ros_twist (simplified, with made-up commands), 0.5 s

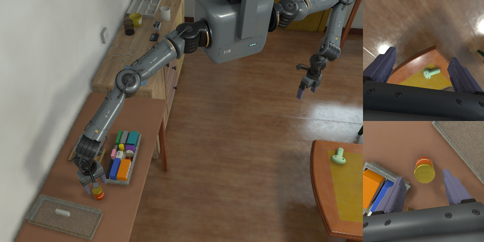R 323 -795 770, 0 0 -100, 27 -96 0, 67. L 187 399 746, 0 0 -100, -14 99 0, 94. Base. Camera 1140 -709 1974, -63 24 -74, 38 92 -2

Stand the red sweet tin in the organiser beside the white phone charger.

right_twist: {linear: {x: -0.003, y: -0.005, z: -0.053}, angular: {x: 0.00, y: 0.00, z: 0.00}}
right_gripper: {position: 0.067}
left_twist: {linear: {x: 0.000, y: 0.000, z: 0.000}, angular: {x: 0.00, y: 0.00, z: 0.00}}
left_gripper: {position: 0.094}
cmd_vel: {linear: {x: 0.000, y: 0.000}, angular: {z: 0.000}}
